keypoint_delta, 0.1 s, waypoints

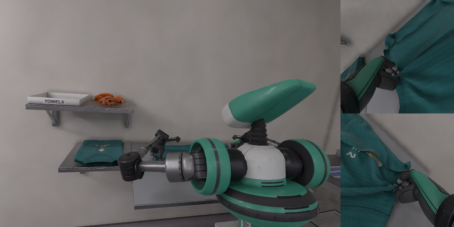R 522 518 1299, -1 100 2, -27 -2 96, 0, tips 17 47 121, 22 60 125, 4 58 125, -13 54 122, -27 56 109. L -25 519 1123, 1 100 2, 21 2 -98, 0, tips 18 -45 121, 22 -60 125, 3 -58 124, -13 -55 122, -28 -57 109. Base. Camera 1354, 2 19 98, 100 -9 0

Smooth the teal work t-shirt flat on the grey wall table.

R498507503501500494502501495t502520489i498483494m501493497r500501500l500501500 L502507502498501496498501496t501479490i498517493m501507497r500500500l500500500 B500500500
